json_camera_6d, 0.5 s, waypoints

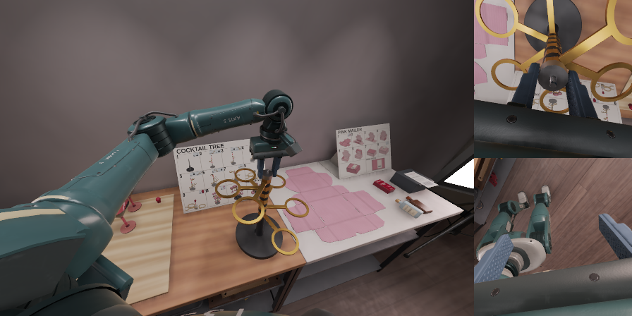R 305 170 84, 0 83 56, 90 24 -35, 110. L 94 47 491, 0 83 56, -98 11 -16, 34. Base. Head 25 34. Camera 660, 0 -83 -56
{"right": {"position": [0.305, 0.170, 0.084], "rotation": [0.426, -0.511, 0.747, 0.905, 0.241, -0.351], "gripper": 0.110}, "left": {"position": [0.094, 0.047, 0.491], "rotation": [0.188, 0.552, -0.812, -0.982, 0.106, -0.155], "gripper": 0.034}, "base": [0.000, 0.000, 0.000], "head": [0.440, 0.600]}

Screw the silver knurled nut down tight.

{"right": {"position": [0.305, 0.170, 0.084], "rotation": [0.426, -0.511, 0.747, 0.905, 0.240, -0.351], "gripper": 0.110}, "left": {"position": [0.094, 0.046, 0.492], "rotation": [-0.770, 0.363, -0.524, -0.637, -0.429, 0.640], "gripper": 0.025}, "base": [0.000, 0.000, 0.000], "head": [0.440, 0.600]}
